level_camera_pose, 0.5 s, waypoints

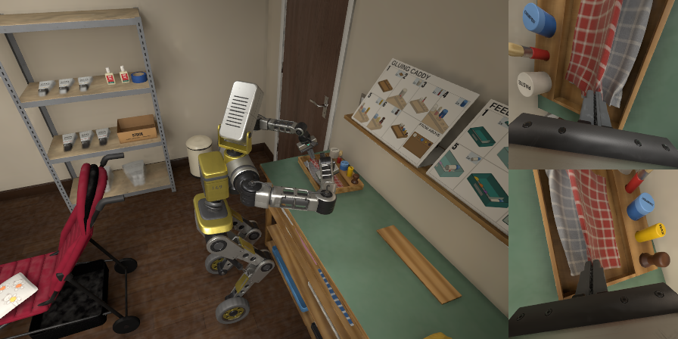R 406 1016 1268, 28 84 47, 89 -41 22, 2. L 354 1016 1483, 42 91 0, -88 41 -22, 2. Base. Camera 1093, 0 60 80, 100 0 0
R602754567528584547589459522002 L588754621542591500412541478002 B500500500

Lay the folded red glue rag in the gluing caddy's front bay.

R595760565528584546589459522001 L582760619542591500411541478001
